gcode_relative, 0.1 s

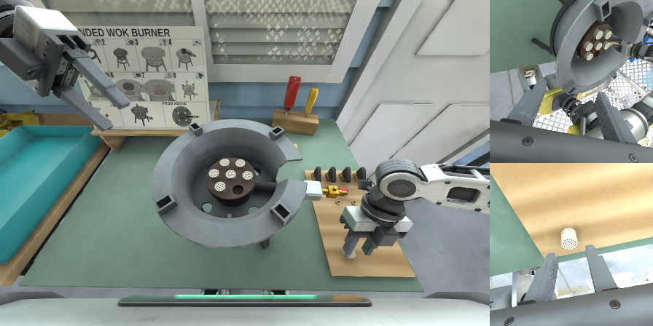R 195 -274 54, -37 1 -93, -2 -100 0, 36. L 349 225 333, -33 -59 -74, 0 -78 63, 62. Base. Head 0 52. Camera 115 0 496, 62 0 -79, 0 -100 0

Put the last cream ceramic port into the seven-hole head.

T1 G91 G1 X-0.1 Y0.9 Z-6.4
